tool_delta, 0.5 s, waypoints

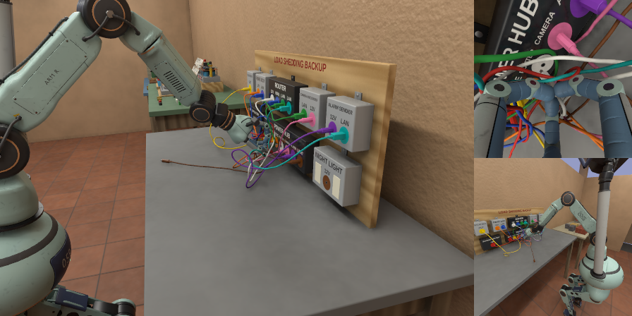R 85 342 1015, 77 59 24, -56 81 -18, 2, tips 0 -6 130, 9 4 132, -10 4 132. Base. Camera 424, -1 35 93, 100 4 0

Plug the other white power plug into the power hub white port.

R501507509499500500498t500503498i490495493m510495492
